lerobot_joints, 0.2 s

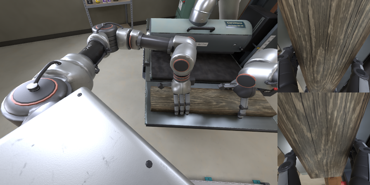R joints 112 12 -126 97 99 -65 40, 634 -96 -1, 16 -15 -98, 78 62 3, 126, tips 0 -81 141, 23 78 143, 0 78 144, -23 77 145. L joints 82 39 -84 112 -99 81 111, 470 106 -1, 11 -18 -98, 78 62 -3, 126, tips 0 82 141, 23 -78 143, 0 -78 145, -23 -77 145. Torso joints 598. Base. Camera 104 49 460, 45 40 -80, 66 -75 0
{"right_j1.pos": 112.0, "right_j2.pos": 11.7, "right_j3.pos": -125.9, "right_j4.pos": 96.8, "right_j5.pos": 98.7, "right_j6.pos": -64.9, "right_j7.pos": 39.7, "right_grip.pos": 100, "right_thumb_x.pos": 0.0, "right_thumb_y.pos": -80.6, "right_thumb_z.pos": 141.2, "right_index_x.pos": 23.0, "right_index_y.pos": 78.3, "right_index_z.pos": 143.4, "right_middle_x.pos": 0.0, "right_middle_y.pos": 77.9, "right_middle_z.pos": 144.1, "right_ring_x.pos": -23.0, "right_ring_y.pos": 77.4, "right_ring_z.pos": 144.5, "left_j1.pos": 81.6, "left_j2.pos": 39.4, "left_j3.pos": -83.8, "left_j4.pos": 111.9, "left_j5.pos": -98.6, "left_j6.pos": 81.3, "left_j7.pos": 110.6, "left_grip.pos": 100, "left_thumb_x.pos": 0.0, "left_thumb_y.pos": 81.7, "left_thumb_z.pos": 141.0, "left_index_x.pos": 23.0, "left_index_y.pos": -78.4, "left_index_z.pos": 143.3, "left_middle_x.pos": 0.0, "left_middle_y.pos": -77.9, "left_middle_z.pos": 144.7, "left_ring_x.pos": -23.0, "left_ring_y.pos": -76.8, "left_ring_z.pos": 145.0, "t1.pos": 598.0, "forward.pos": 0.0, "left.pos": 0.0, "turn_left.pos": 0.0}

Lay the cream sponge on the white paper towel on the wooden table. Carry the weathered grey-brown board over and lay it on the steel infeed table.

{"right_j1.pos": 111.7, "right_j2.pos": 11.9, "right_j3.pos": -126.0, "right_j4.pos": 96.9, "right_j5.pos": 98.7, "right_j6.pos": -64.6, "right_j7.pos": 39.7, "right_grip.pos": 100, "right_thumb_x.pos": 0.0, "right_thumb_y.pos": -82.6, "right_thumb_z.pos": 141.2, "right_index_x.pos": 23.0, "right_index_y.pos": 79.3, "right_index_z.pos": 143.4, "right_middle_x.pos": 0.0, "right_middle_y.pos": 78.1, "right_middle_z.pos": 143.5, "right_ring_x.pos": -23.0, "right_ring_y.pos": 78.4, "right_ring_z.pos": 143.5, "left_j1.pos": 81.5, "left_j2.pos": 39.3, "left_j3.pos": -84.0, "left_j4.pos": 112.0, "left_j5.pos": -98.9, "left_j6.pos": 81.3, "left_j7.pos": 110.7, "left_grip.pos": 100, "left_thumb_x.pos": 0.0, "left_thumb_y.pos": 82.7, "left_thumb_z.pos": 140.0, "left_index_x.pos": 23.0, "left_index_y.pos": -80.4, "left_index_z.pos": 142.3, "left_middle_x.pos": 0.0, "left_middle_y.pos": -78.9, "left_middle_z.pos": 143.7, "left_ring_x.pos": -23.0, "left_ring_y.pos": -77.1, "left_ring_z.pos": 144.3, "t1.pos": 597.4, "forward.pos": 0.1, "left.pos": -0.1, "turn_left.pos": 0.0}
